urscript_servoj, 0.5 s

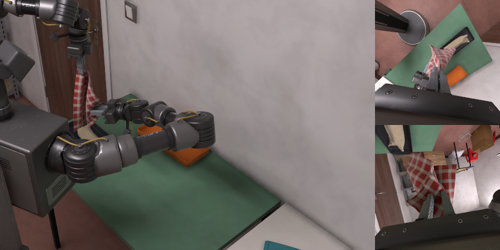R joints 93 45 -109 119 -4 14 78, 467 -32 1088, 0 95 -31, -100 0 0, 20. L joints 142 -1 -113 86 -70 54 100, 468 16 1258, 0 0 -100, 97 24 0, 2. Torso joints 757. Base. Camera -749 -922 2182, 73 30 -61, 41 -91 5
servoj([1.6218, 0.7830, -1.9063, 2.0739, -0.0735, 0.2488, 1.3673]) # right
rq_move(208) # right
servoj([2.4843, -0.0222, -1.9653, 1.5070, -1.2294, 0.9391, 1.7506]) # left
rq_move(251) # left
set_torso([0.757])
set_base([0.000, 0.000, 0.0000])

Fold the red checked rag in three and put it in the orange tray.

servoj([1.5463, 0.9300, -1.9512, 2.0257, -0.0793, 0.4064, 1.2112]) # right
rq_move(23) # right
servoj([2.4750, -0.0376, -1.9601, 1.4920, -1.2277, 0.9363, 1.7563]) # left
rq_move(254) # left
set_base([0.000, 0.000, 0.0004])
